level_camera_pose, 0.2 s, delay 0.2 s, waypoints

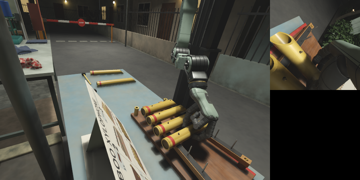R 256 365 374, -36 92 -13, 51 8 -85, 34, tips 19 29 148, 31 82 150, 8 82 149, -13 51 67. Base. Camera 463, 4 48 88, 100 -9 0
R564591343464592487551508415034t500500500i500500500m500500500r500500500 B500500500

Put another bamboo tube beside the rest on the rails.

R564591343464592487551508414041t500497500i500503500m500503500r500499501
